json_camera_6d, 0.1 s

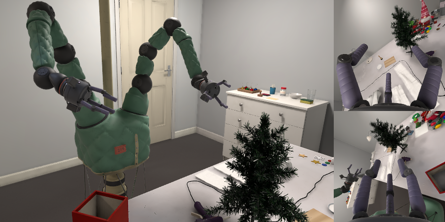R -186 -12 842, 91 41 -10, -33 54 -78, 46. L 249 -60 1144, 33 39 -86, -94 10 -32, 102. Camera 1413, 2 -96 -27
{"right": {"position": [-0.186, -0.012, 0.842], "rotation": [0.260, -0.738, -0.623, -0.329, 0.539, -0.775], "gripper": 0.046}, "left": {"position": [0.249, -0.060, 1.144], "rotation": [0.032, -0.916, -0.399, -0.943, 0.105, -0.316], "gripper": 0.102}}

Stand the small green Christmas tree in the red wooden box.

{"right": {"position": [-0.113, -0.022, 0.835], "rotation": [0.250, -0.694, -0.675, -0.416, 0.553, -0.722], "gripper": 0.046}, "left": {"position": [0.248, -0.060, 1.143], "rotation": [0.031, -0.917, -0.398, -0.943, 0.105, -0.315], "gripper": 0.102}}
